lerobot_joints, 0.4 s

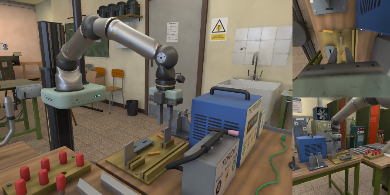R joints 11 61 21 55 -19 66 -83, 729 -27 108, 0 0 -100, 100 0 0, 25. Torso joints 461. Camera 1088 -561 354, -62 75 -24, 77 64 1
{"j1.pos": 11.5, "j2.pos": 61.1, "j3.pos": 20.5, "j4.pos": 55.3, "j5.pos": -19.3, "j6.pos": 66.4, "j7.pos": -83.1, "grip.pos": 23, "t1.pos": 460.5}

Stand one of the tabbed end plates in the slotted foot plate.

{"j1.pos": 11.3, "j2.pos": 63.9, "j3.pos": 19.9, "j4.pos": 55.8, "j5.pos": -19.8, "j6.pos": 63.0, "j7.pos": -82.7, "grip.pos": 23, "t1.pos": 460.6}
